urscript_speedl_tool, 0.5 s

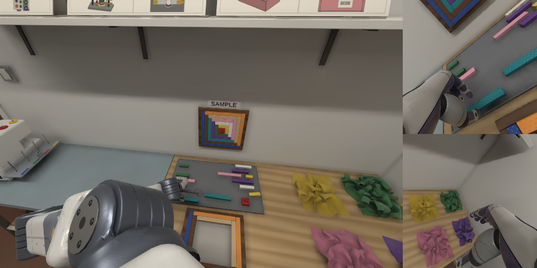R 448 216 224, 0 100 0, 86 0 52, 96, tips 15 -12 123, 21 106 124, 4 106 125, -13 107 122, -28 104 102. L -81 694 484, 1 100 5, -13 5 -99, 13, tips 15 -27 125, 15 -67 125, 7 -43 74, -10 -40 66, -21 -40 59. Base. Camera 738, 0 58 81, 100 0 0

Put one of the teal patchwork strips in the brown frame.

speedl(in_tool([0.000, 0.000, 0.000, 0.00, 0.00, 0.00]), a=5) # right
rq_move(0) # right
set_thumb([0.000, 0.000, 0.000]) # right
set_index([0.000, 0.000, 0.000]) # right
set_middle([0.000, 0.000, 0.000]) # right
set_ring([0.000, 0.000, 0.000]) # right
set_little([0.000, 0.000, 0.000]) # right
speedl(in_tool([-0.003, 0.000, 0.009, -0.01, -0.01, 0.00]), a=5) # left
rq_move(221) # left
set_thumb([0.000, 0.000, 0.000]) # left
set_index([0.000, 0.000, 0.000]) # left
set_middle([0.000, 0.000, 0.000]) # left
set_ring([0.000, 0.000, 0.000]) # left
set_little([0.000, 0.000, 0.000]) # left
set_base([0.000, 0.000, 0.000])
